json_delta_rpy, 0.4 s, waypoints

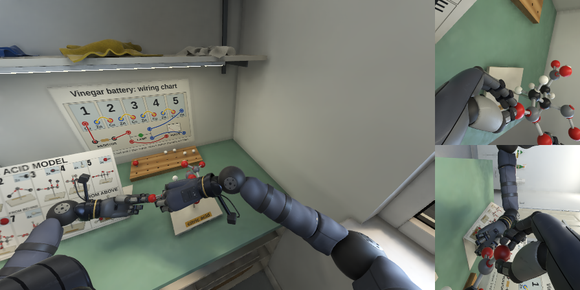R 348 286 192, 25 76 -59, -89 42 17, 22, tips 16 28 124, 24 66 125, 6 64 126, -10 43 56, -22 42 51. L 347 402 133, 38 -92 13, -65 -17 74, 1, tips 15 -39 123, 23 -54 124, 6 -58 125, -10 -41 62, -22 -39 57. Base. Head 22 33. Camera 133 34 589, 78 31 -55, 37 -93 0

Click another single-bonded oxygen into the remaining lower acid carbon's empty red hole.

{"right": {"position": {"x": 4.1, "y": 2.0, "z": -4.8}, "rotation": {"roll": 1.4, "pitch": 1.3, "yaw": -0.2}, "grip": 0.05, "thumb": {"thumb_x": 3.1, "thumb_y": 31.3, "thumb_z": -12.0}, "index": {"index_x": -1.9, "index_y": -16.3, "index_z": -5.2}, "middle": {"middle_x": 0.0, "middle_y": -15.2, "middle_z": -7.2}, "ring": {"ring_x": -0.1, "ring_y": 0.2, "ring_z": 0.1}, "little": {"little_x": 0.7, "little_y": 0.0, "little_z": 0.9}}, "left": {"position": {"x": 0.5, "y": -3.9, "z": 1.3}, "rotation": {"roll": 0.0, "pitch": 0.0, "yaw": -0.1}, "grip": 0.00, "thumb": {"thumb_x": 0.4, "thumb_y": -3.0, "thumb_z": -0.6}, "index": {"index_x": -0.1, "index_y": 0.2, "index_z": -0.1}, "middle": {"middle_x": -0.2, "middle_y": 4.3, "middle_z": -1.9}, "ring": {"ring_x": 0.0, "ring_y": -0.1, "ring_z": -0.2}, "little": {"little_x": 0.2, "little_y": 0.0, "little_z": 0.5}}, "head": {"pan": -0.2, "tilt": 0.0}}
